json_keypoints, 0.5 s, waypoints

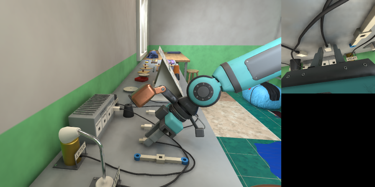R 594 -152 18, 65 -13 -75, 19 98 0, 32. Camera 651 297 325, -7 -94 -32, -100 7 0
{"arm": {"points": [515.3, -136.9, 107.4, 588.9, -177.6, 17.9, 598.6, -126.7, 17.8]}}

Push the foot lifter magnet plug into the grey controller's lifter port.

{"arm": {"points": [515.3, -136.7, 106.4, 591.9, -161.8, 16.9, 595.6, -142.1, 16.9]}}
